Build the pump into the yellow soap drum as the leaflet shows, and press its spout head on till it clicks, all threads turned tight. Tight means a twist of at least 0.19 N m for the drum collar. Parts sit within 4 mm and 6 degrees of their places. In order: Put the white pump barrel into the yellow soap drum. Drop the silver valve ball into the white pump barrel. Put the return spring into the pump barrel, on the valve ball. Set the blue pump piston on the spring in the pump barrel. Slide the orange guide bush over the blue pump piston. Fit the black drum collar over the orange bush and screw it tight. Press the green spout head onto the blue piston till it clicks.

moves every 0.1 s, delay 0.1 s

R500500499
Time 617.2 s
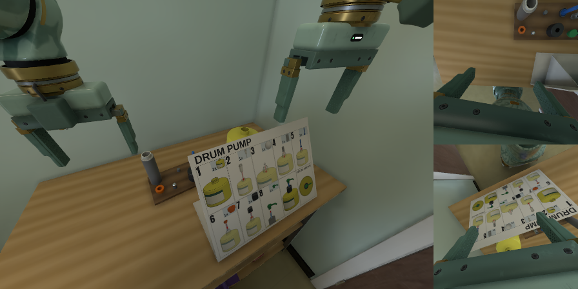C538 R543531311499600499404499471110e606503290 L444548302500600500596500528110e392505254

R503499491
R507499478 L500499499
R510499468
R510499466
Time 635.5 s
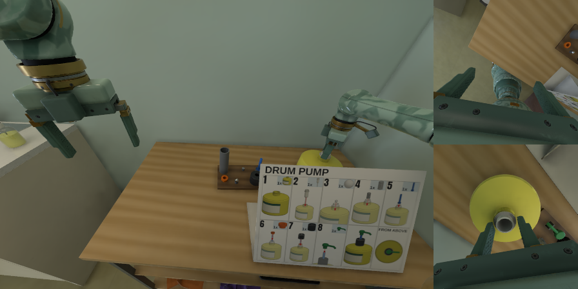C538 R613601363501600501440501420044e621540291 L442549309500600500596500528110e395499254

Re499489502
Re499490502
Re498489501 Le500500500
Re497488501 Le500500500
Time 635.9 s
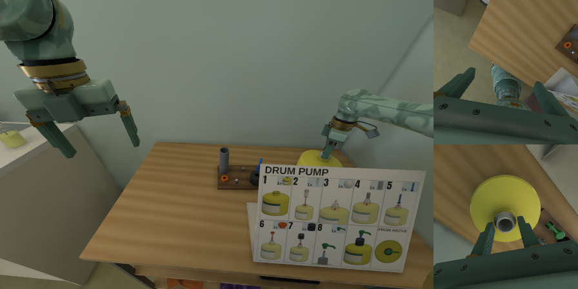C538 R613601362501600501440501420044e620535291 L442549309500600500596500528110e395499254

R500499499e496487501
Re496487501
R500499499
hold
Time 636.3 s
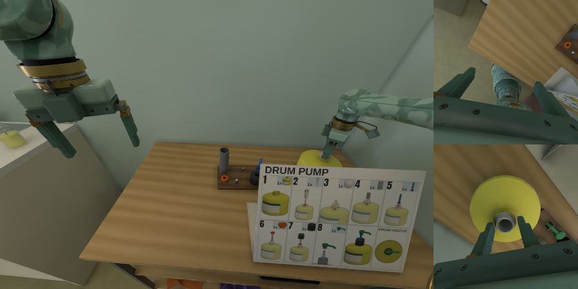C538 R613601362500600501440501420044e619530292 L442548309500600500596500528110e395499254

hold
R498489499
R494480499
R480484498500499499500e501501499
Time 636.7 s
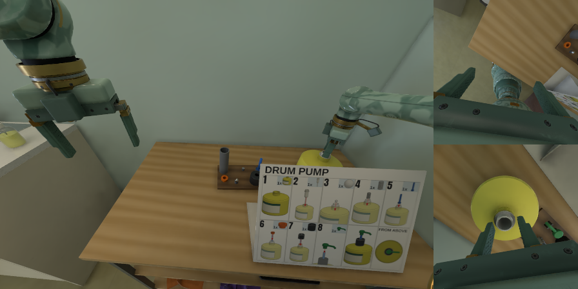C538 R612596362500600501440501420044e619529291 L442548309500600500596500528110e395499254

R466494496e500506502
R456503495500499500500e498507505
R450507494500498501488e495507509
R447510494e492508513
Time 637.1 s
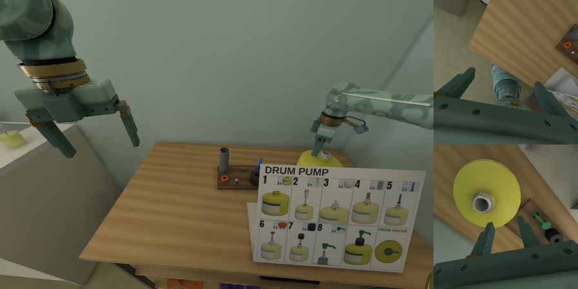C538 R594596360501600501442501419044e618532293 L442549309500600500596500528110e395499254

R448511494500498500500
R449513494500498500500
R449514494500498501500
R450514494500498501500
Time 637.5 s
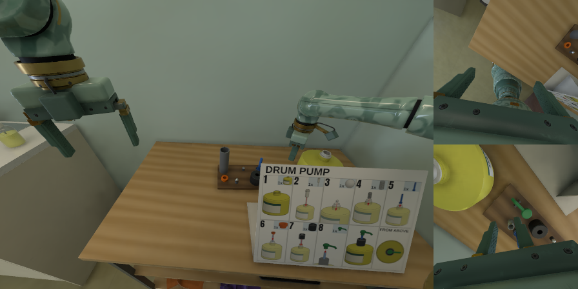C538 R571601358501600501444501417032e612532300 L442548308500600500596500528110e395498253

R449515494500498501500
R449516494500498501500
R450516494
R451516494500498501500
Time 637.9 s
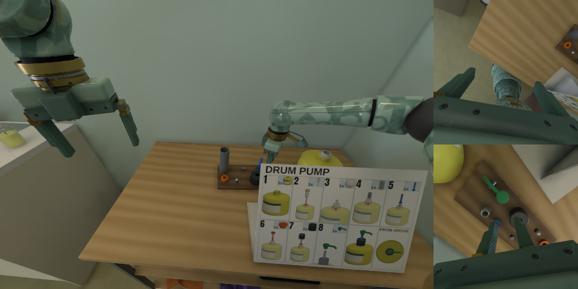C538 R549608356501600500446501416032e600532310 L442548308500600500596500528110e395498253

R451517495e465503519
R452518495501498501500e462503518
R455518495e464506515
R465516496500499500500
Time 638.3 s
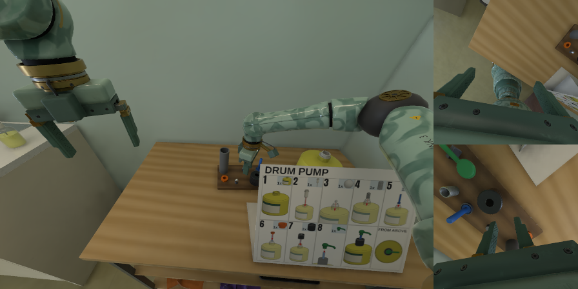C538 R528617354500600500448501414032e584535318 L442549309500600500596500528110e395499254

R476513497500499500500
R488507498
hold
hold
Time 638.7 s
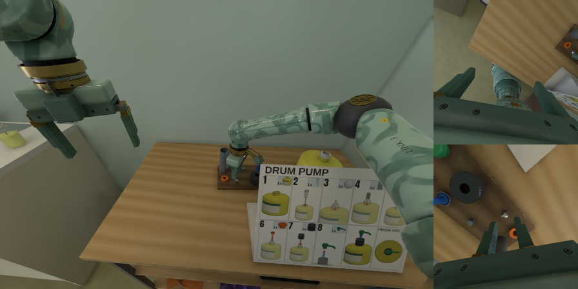C538 R521621353501600500449500414032e578537320 L442549309500600500596500528110e395499254

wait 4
R501499500
hold
R500499500
hold
hold
R501510500
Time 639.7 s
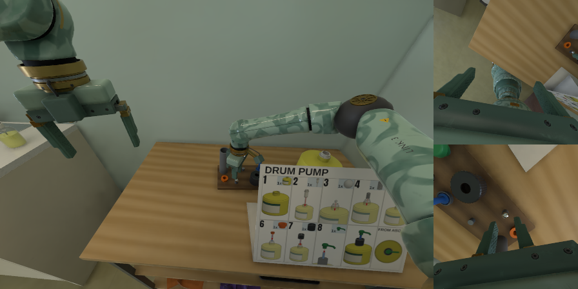C538 R521621353500600500449500414032e578537320 L442549309500600500596500528110e395499254

R501519499
R501521499
R501517499
R500510499
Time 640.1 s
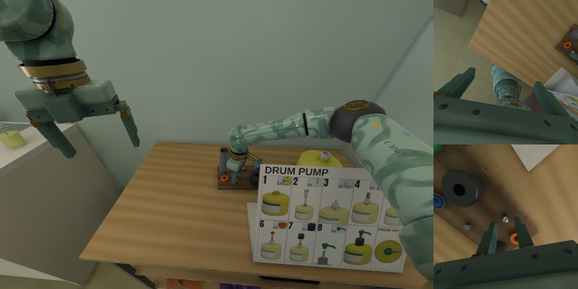C538 R522628353501600500449500414032e577542320 L442549309500600500596500528110e395499254

hold
hold
R500500499500500501477
hold
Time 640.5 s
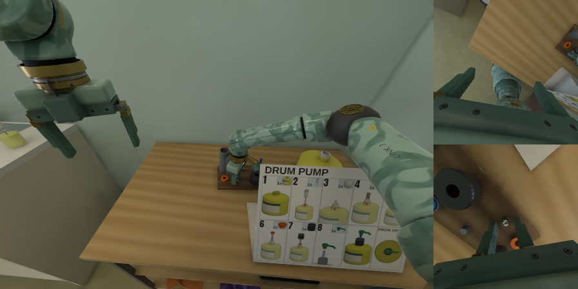C538 R522630354500600500449500414032e577542320 L442549309500600500596500528110e395499254

hold
hold
hold
R500499500500500500496
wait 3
R502488499
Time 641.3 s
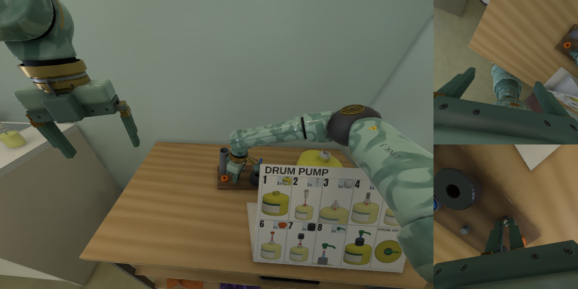C538 R522630354500600500449500414012e577542320 L442549309500600500596500528110e395499254

R505476500500499500500
R518474502500498500500
R533477503500497499500
R543478504500497500500
